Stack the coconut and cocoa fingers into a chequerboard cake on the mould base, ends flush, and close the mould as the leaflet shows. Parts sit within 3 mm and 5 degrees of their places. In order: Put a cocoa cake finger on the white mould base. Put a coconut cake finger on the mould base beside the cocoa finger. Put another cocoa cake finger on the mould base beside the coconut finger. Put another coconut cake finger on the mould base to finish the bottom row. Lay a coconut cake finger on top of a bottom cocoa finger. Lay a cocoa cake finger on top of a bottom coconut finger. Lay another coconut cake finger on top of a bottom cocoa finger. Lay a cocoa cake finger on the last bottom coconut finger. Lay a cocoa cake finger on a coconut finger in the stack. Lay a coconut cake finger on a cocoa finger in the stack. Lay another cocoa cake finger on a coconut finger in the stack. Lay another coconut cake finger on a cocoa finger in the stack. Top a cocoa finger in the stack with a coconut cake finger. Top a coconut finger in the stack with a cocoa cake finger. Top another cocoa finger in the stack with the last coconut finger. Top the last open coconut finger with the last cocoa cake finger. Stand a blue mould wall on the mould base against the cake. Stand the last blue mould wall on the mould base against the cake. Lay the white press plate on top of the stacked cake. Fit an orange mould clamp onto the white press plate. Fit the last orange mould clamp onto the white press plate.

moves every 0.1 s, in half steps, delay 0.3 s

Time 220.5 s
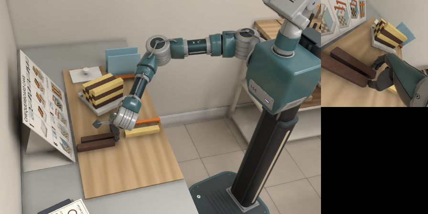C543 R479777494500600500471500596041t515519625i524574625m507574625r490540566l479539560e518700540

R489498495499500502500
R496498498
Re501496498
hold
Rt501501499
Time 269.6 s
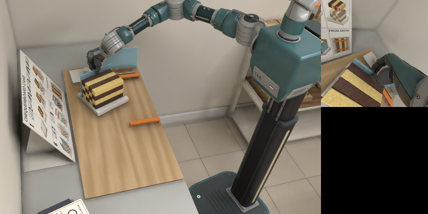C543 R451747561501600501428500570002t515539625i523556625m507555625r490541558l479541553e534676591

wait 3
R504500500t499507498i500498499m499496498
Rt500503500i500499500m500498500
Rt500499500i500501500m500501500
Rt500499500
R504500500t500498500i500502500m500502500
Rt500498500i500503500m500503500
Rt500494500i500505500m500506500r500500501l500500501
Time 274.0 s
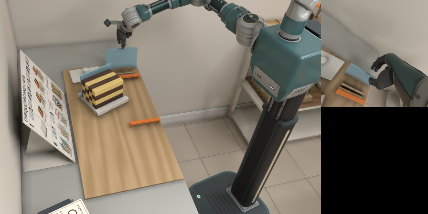C543 R476742609500600500470500596023t515528624i524566625m507566625r490540566l479539559e559669613

Ri500496500m500495500
Rt500504500i500496500m500495500
Rt500504500i500496500m500495500
Rt500504500i500495500m500494500
Rt500499500i500495500m500500499
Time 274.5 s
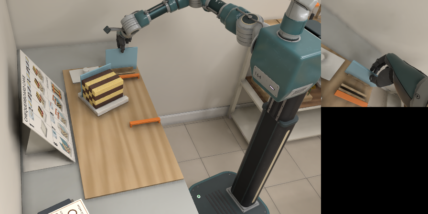C543 R476749610500600500470500595008t515535624i524559625m507557625r490540566l479539559e557670612

Ri500495500
Rt501506498i500500499m499496498
Rt501512497i499499499m499494499r500500498l500500498
Rr500500497
Rt501509497i499497499m500495498l501500497
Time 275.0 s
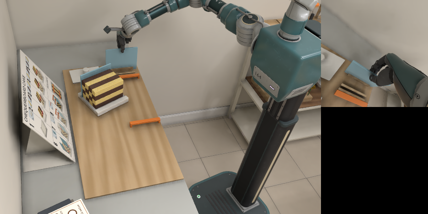C543 R476749610500600500470500595005t515535625i524553626m507555625r490540566l479539559e557670612

Rm500494497r500500497
Rt501508498r500500497l501501498
Rl500501498
Ri500498499r500500497l500500498
Rr500501497l500500498
R503496499
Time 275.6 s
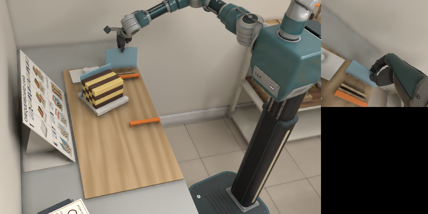C543 R476749610500600500470500595002t515536625i523554625m507553626r490540561l479540555e557670612

R501474498
R501450498r500501499l500501499
R503434499
R504430500
R504420497
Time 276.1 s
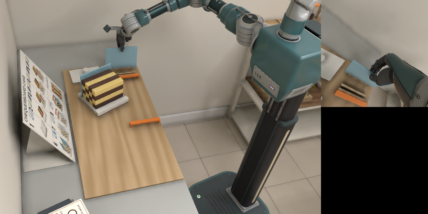C543 R476746610500600500470500595002t515537625i524554625m507553626r490541558l479540553e557670612

R503406495
R504398484500498500500
R501398467500494500500
R499412441500490500500
R496430417498486499500
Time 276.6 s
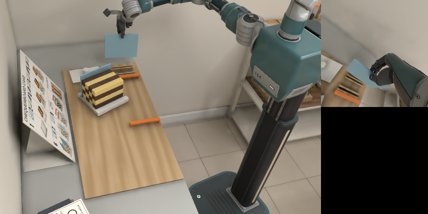C543 R476726609500600501470499595002t516537625i524555625m507553626r490542558l478541552e561668614

R493450400498484499500
R494464393501484498500
R496474390501482498500t499508497m499494497r500501499
R495478387500482500500
R495482387500482500500
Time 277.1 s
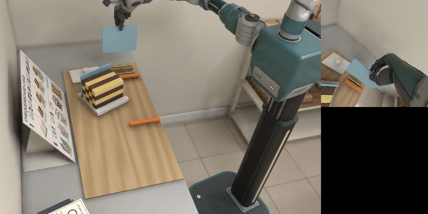C543 R475707591500600500460500591002t516537625i524555625m507553626r490542558l478541552e557668612

R496486385500482500500
R496494385498482499500
R497504388498482499500
R496524394500482500500
R497546406500484500500
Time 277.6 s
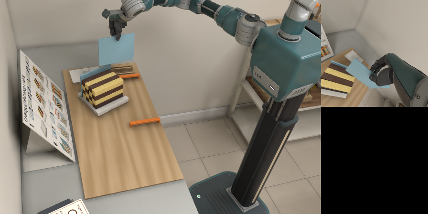C543 R473703562500600501445499584002t515536625i524555625m507553625r490542557l478541552e544670602

R498572429500490500500e474488471
R501590455500494500500e488490485
R501594480499496502500e495506493
R504594493
R503572499
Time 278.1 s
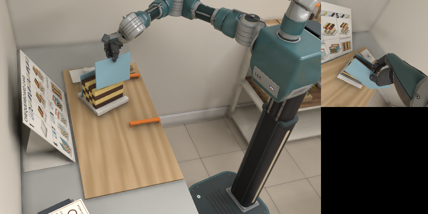C543 R472715539501600501435500576002t515536625i524555625m507553625r490542557l478541552e533672589

R503550499
R503524499
hold
hold
hold
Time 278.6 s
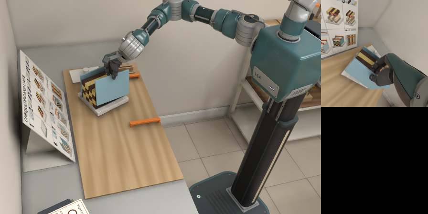C543 R472734537501600501434500575002t515536625i524555625m507553625r490542557l478541552e532675588

R503498499
hold
hold
R503504504501494503500
R501512507501486507500
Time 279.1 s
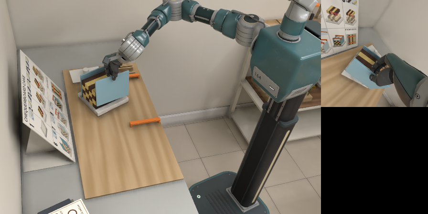C543 R472735537501600500434500575002t515536625i524555625m507553625r490542557l478541552e532675588

R499518511502482510500
R499516511502482510500
R500508504
R502502501501496503500
R503498499t498508498
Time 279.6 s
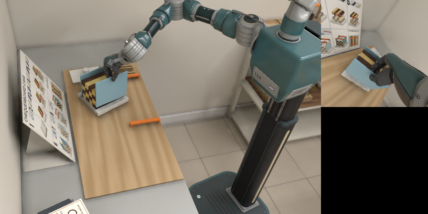C543 R471738539496600501428497569002t515536625i524555625m507553625r490542557l478541552e534676590

hold
R504498500
R506502501504500509500
R506506501509500514500
R506508501508500511500
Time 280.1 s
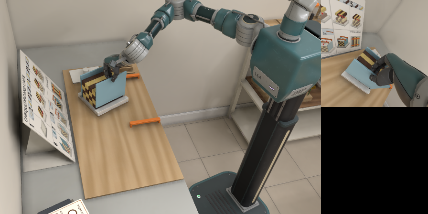C543 R471739539494600501425495566002t515536625i524555625m507553625r490542557l478541552e535676592

R503508499
R502510501
R502510501
R502506501492504494500
R499502502484506487500
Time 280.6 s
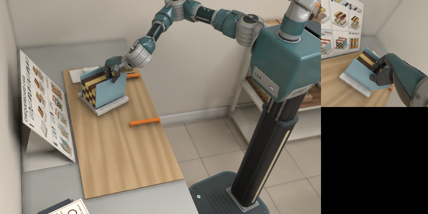C543 R471741540488599506426487566002t515536625i524555625m507553625r490542557l478541552e535677592

R498502504488504489500
R501506503494502495500
R504508502496500498500
R505506503498498499500
R508502506500494500500
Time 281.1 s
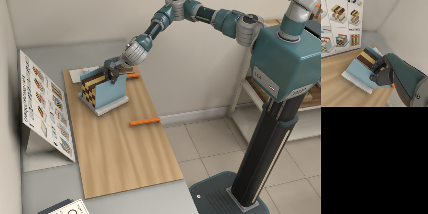C543 R470743541494600498427497569002t515536625i524555625m507553625r490542557l478541552e535677592

R510500507500494500500
R506500505501494498500
R501504498504496497500
R496506494505498496500
R495506493505502496500
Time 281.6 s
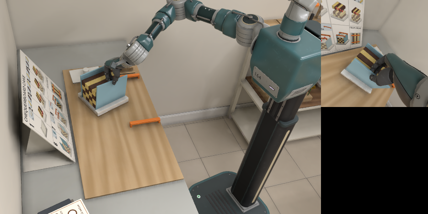C543 R471745542495600497425498566002t515536625i524555625m507552625r490542557l478541552e537677594

R496506494506502496500
R496508494505502498500
R497508496505504498500
R498508499503504499500
R504498500499498502500
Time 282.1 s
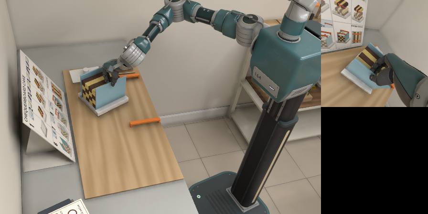C543 R470746541499600501425498566002t515536625i524555625m507552625r490542557l478541552e535678591

R506498501497496501500
hold
hold
hold
R504498500
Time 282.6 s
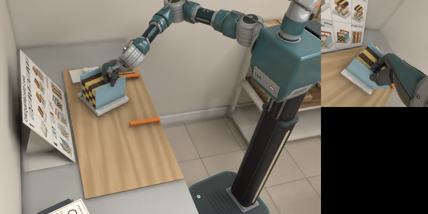C543 R469747541499600502425498566002t515536625i524555625m507552625r490542557l478541552e534679590

R504500500t500505498i499499499m500496498
Rt500501500i500499500m500499500
R504500500t500499500i500501500m500501500
Rt499499500i500501500m500502500
Rt499498500i500502500m500502500
Rt499497500i500503500m500503500
Rt500494500i500507500m500509500r500499502l500500502
Rt500490499i500512500m500513500
Rt500487499i500516500m500517500r500498506l501497503
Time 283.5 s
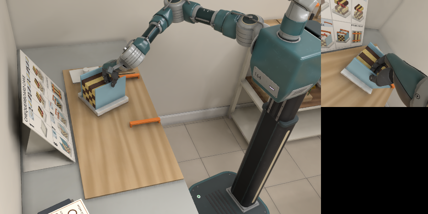C543 R470747541499600502425498566006t515534625i524556625m507554625r490542557l478541552e534679591

Rt500488499i500514500m499514500l501498503
Rt500492500i500508500r500500504l501499503
Rr500501503l500500502
Rr500500502l500500502
Rr500500502l500500502
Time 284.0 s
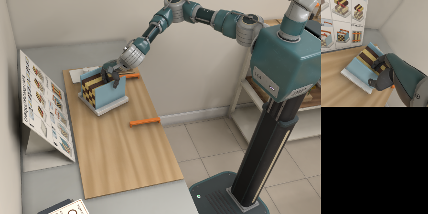C543 R470747541499600502425498566037t515521624i524573625m507572625r490540562l479539555e534679591

hold
Rl500500501
hold
R503496499
R503492499
R503478499
R501466503
R495456511
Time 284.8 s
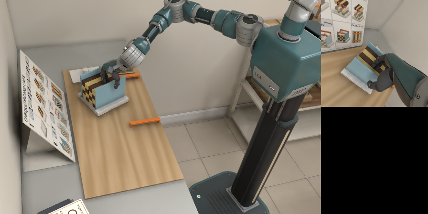C543 R470747541499600502425498566044t515517624i524576625m506576625r490541566l478539559e534679591

R487456525501498498500
R471470548501494498500
R455484569498490499500
R448492583498488499500
R446494587500486500500
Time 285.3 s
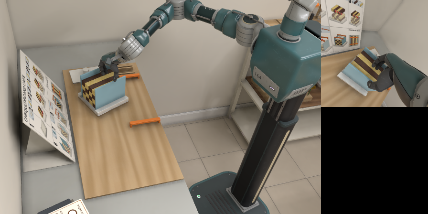C543 R468738544499600502424498565044t515517624i524576625m506576625r490541566l478539559e536676593

R446496587500486500500
R444498586500488500500
R445504584500488500500e504494505
R447514585499488502500
R448526583499488502500
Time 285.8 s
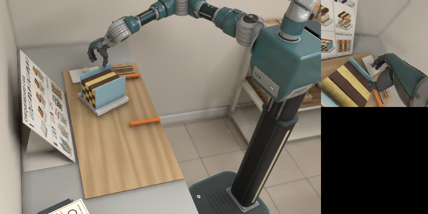C543 R453737566500600501417500556044t515517624i524576625m506576625r490541566l478539559e541675599

R453542577500490500500
R461562563500490500500
R468576549
R481584533501496503500
R491580518501496503500
